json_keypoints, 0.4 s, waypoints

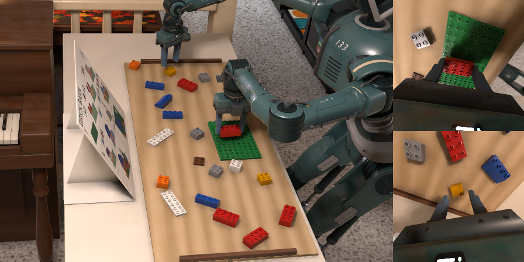R 600 -275 64, 0 0 -100, 69 72 1, 48. L 413 99 55, -1 0 -100, -98 -21 1, 62. Base. Camera 652 1668 1189, -7 -80 -59, -100 2 9
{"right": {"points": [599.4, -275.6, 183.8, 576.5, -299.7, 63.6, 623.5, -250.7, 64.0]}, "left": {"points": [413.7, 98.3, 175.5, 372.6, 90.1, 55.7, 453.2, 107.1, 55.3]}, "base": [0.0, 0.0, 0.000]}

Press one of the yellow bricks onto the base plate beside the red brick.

{"right": {"points": [599.5, -275.7, 183.0, 576.5, -299.9, 62.8, 623.5, -250.9, 63.1]}, "left": {"points": [408.9, 95.6, 165.2, 371.8, 89.4, 45.7, 443.2, 101.1, 44.8]}, "base": [0.1, 0.1, 0.000]}
